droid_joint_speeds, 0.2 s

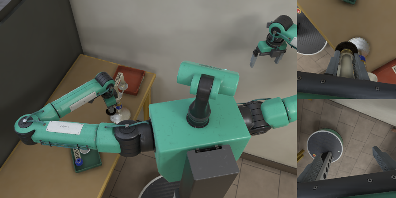R joints 17 113 7 127 -58 95 -144, 354 -416 1231, 0 0 -100, 0 -100 0, 110. L joints 76 74 -82 135 -96 89 166, 397 316 996, 0 0 -100, 96 27 0, 28. Torso joints 680. Base. Camera -460 257 2207, 58 -9 -81, -17 -98 -1

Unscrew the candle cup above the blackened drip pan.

[0.00, 0.00, 0.00, 0.00, 0.00, 0.00, 0.00, 0.00, -0.01, 0.00, 0.00, -0.01, 0.00, 0.00, 0.08, 1.00, 0.000, 0.000, 0.000, 0.00]
